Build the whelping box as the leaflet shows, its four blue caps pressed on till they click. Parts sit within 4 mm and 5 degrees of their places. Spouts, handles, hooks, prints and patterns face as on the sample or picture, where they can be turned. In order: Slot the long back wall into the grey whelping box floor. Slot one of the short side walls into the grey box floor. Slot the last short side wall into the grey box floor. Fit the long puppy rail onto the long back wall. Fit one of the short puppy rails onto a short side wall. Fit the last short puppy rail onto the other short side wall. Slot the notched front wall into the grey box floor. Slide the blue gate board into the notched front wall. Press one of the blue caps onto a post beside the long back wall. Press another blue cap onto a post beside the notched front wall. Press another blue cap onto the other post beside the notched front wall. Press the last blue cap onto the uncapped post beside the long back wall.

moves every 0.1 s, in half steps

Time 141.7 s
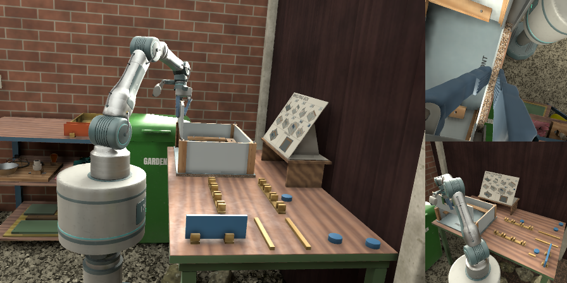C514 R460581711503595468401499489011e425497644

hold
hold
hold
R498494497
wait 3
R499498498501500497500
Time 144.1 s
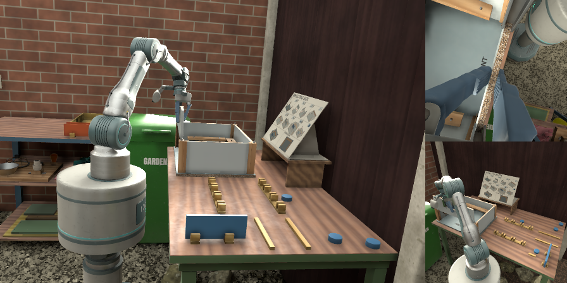C514 R460588710505594467401501488011e425498646

hold
hold
R499502498
R499512498
R499530498499500498500
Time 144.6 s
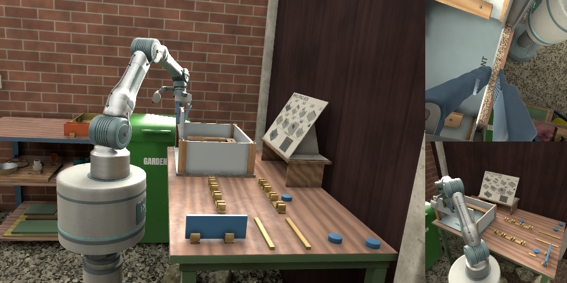C514 R460590710505594467401501488011e425498646

R497544499
R497558499
R499564498
R499568498
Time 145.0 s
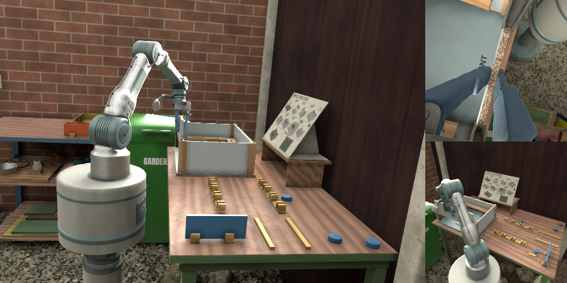C514 R460602710505594466401501488011e427501650

R499568498
R499564498
R499558498
R499548498499500498500
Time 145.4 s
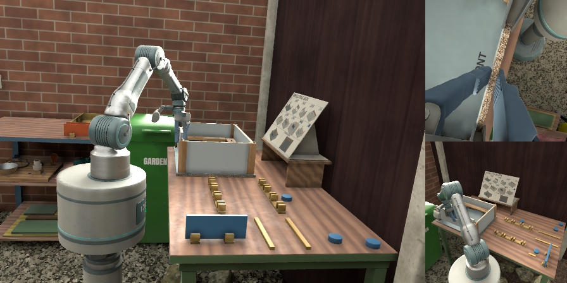C514 R460616710505594466401501488011e428506655

R499538498
R499524498
R499512498
R499504498
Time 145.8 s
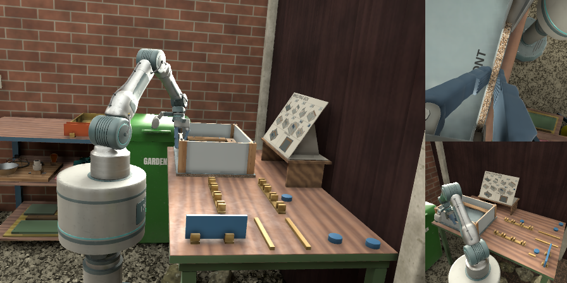C514 R460623710505594465401501488011e429509657

hold
R499498498
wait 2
R499498498499500498510
R496498498499500498519
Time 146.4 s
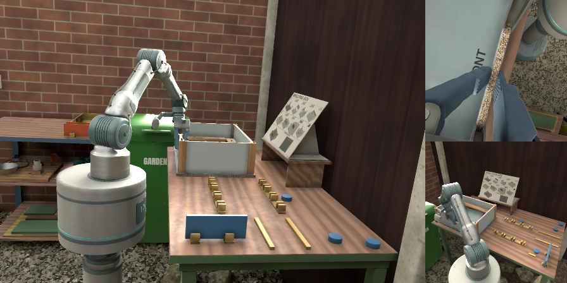C514 R460624710505594466401501488013e429509657

hold
R493498497500500500506
hold
hold
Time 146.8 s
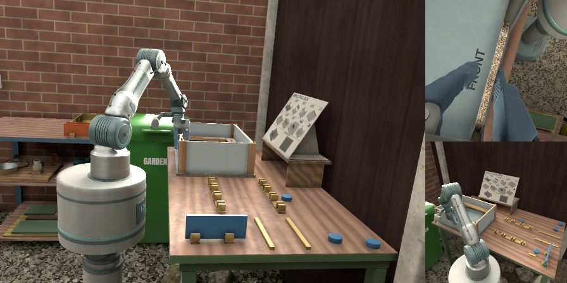C514 R459624710505594466401501488036e429509657

hold
R496488498
R493474497
R490452495
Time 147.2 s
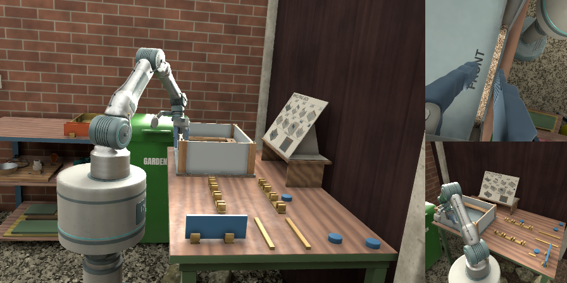C514 R459621710505594466401501488036e428508657

R490434492
R495418482503502501500
R499408469506506501500
R505408453508510502500
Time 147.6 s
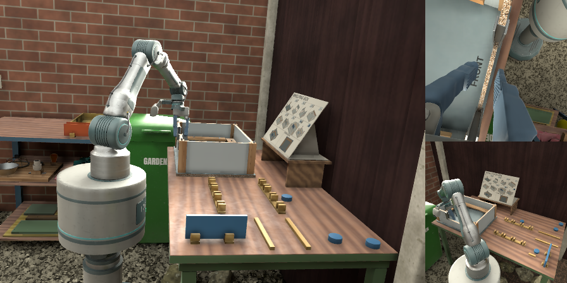C514 R458607707504595468401501490036e426500648

R510418439510514501500
R515436424513518501500
R517454413513520501500
R519470404516522502500
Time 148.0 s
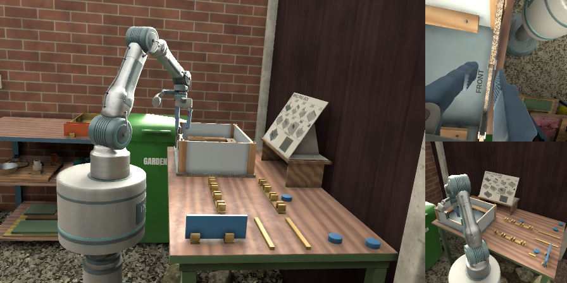C514 R462593690500597478400500503036e424488630

R523482399514522500500
R522488395514524500500
R524490394514524500500
R524490394514524500500
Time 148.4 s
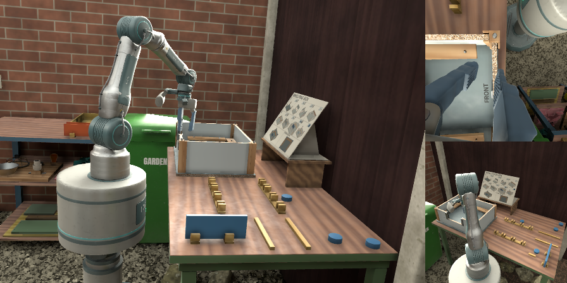C514 R467590669496599490402498520036e420480611

R524492394513522498500
R521494393511522498500
R523496392511524498500
R524500394509524496500
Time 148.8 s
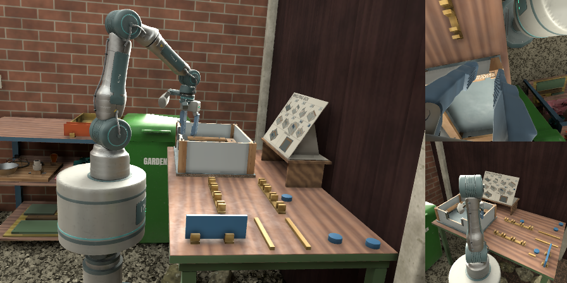C514 R472590647496600500407496536036e413477595

R525504395509524496500
R524510394507524496500
R525512393507524496500
R525514393507522496500
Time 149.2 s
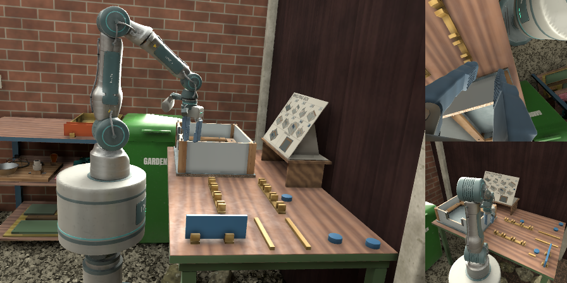C514 R477592625499600507414495551036e405476588

R526514394507522493500
R525516395505524492500
R525516395505524492500
R526516394505524492500
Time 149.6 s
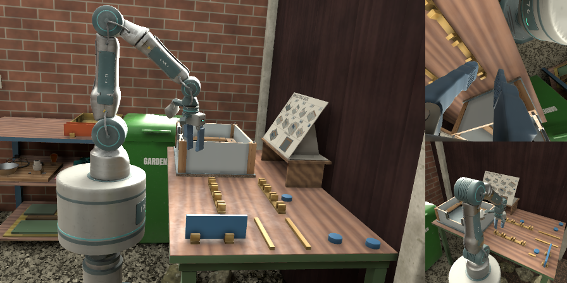C514 R482596604505599513424495565036e402476587

R528518393506524491500
R528516393505524490500
R527516392502524489500
R527516392502524489500
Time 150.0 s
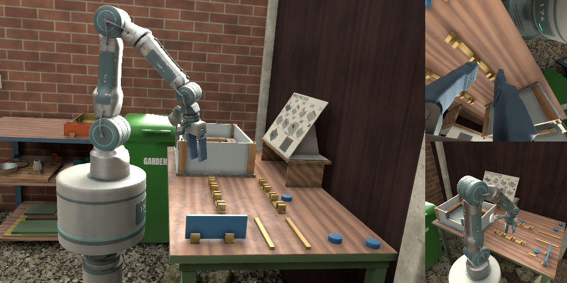C514 R488599582514598517436496577036e405476587

R528518393504522488500
R530516392503522486500
R530516392502524484500
R528516393502524484500
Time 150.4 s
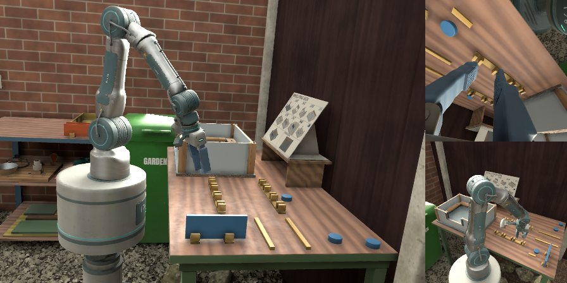C514 R493603563524595517447498585036e413477582

R530516392503524483500
R530514392503524483500
R530514392505524482500
R530516392504524481500
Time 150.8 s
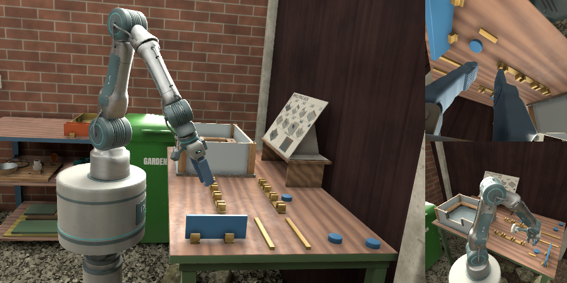C514 R499607538540590516464499593036e422479572

R531516391503524479500
R531514394505524478500
R530514397505522478500
R525514407503520479500
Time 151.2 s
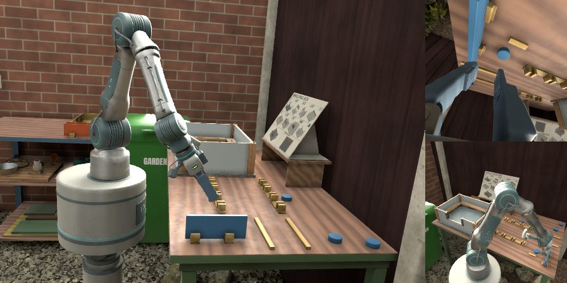C514 R505610516555583512480500598036e428484558

R522514424502518482500
R515510447503512486500
R510508467502508492500
R505502485
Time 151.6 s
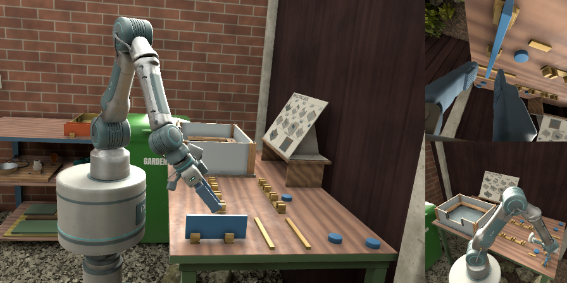C514 R508613506562578509487499599036e431488549

hold
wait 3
R499498503
R499498506
R500498507
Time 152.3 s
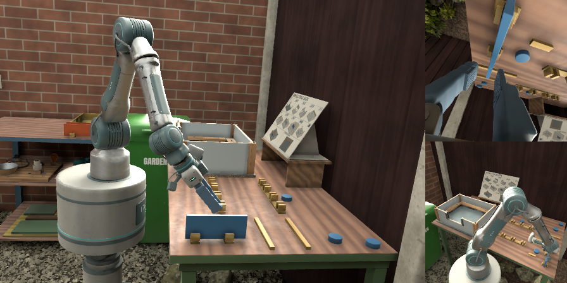C514 R508613506562578508488499599036e432488548

hold
hold
hold
R500506500500500500497
R502516499500500500491
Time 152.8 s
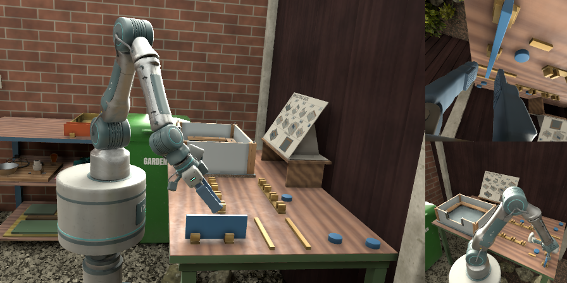C514 R508614506562578508488499599036e432488548

R503532498
R505540497500500500489
R505540497
R502532496
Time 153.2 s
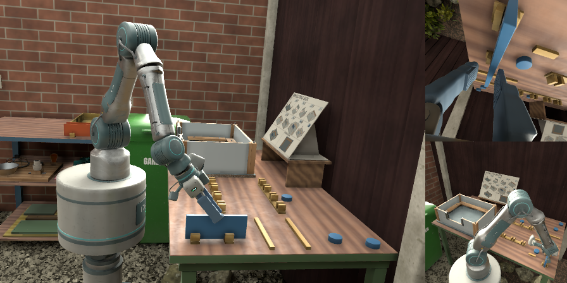C514 R510622505562578509488499599030e436492543

R499520496499500498491
R499512496
R501502497
R500498500500500500500
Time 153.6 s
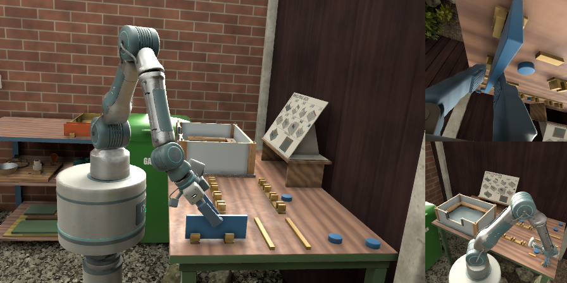C514 R510625504562578509488499599021e438494540

hold
R498498501500500500479
hold
hold
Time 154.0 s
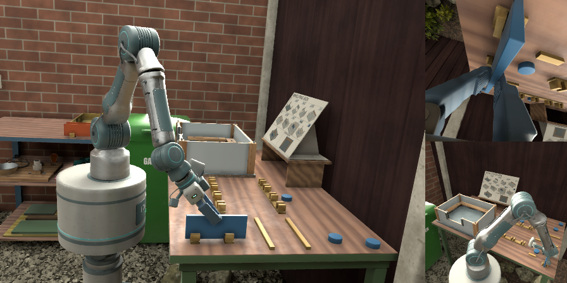C514 R510625504562578509488499599011e438494540

hold
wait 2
R497492502
R497484502
R498468501
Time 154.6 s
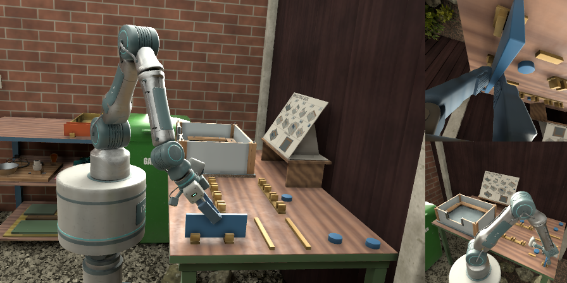C514 R510624504562578509488499599010e438494541

R499450503
R498432508500498500500
R498420516500496500500
R499422534500494500500
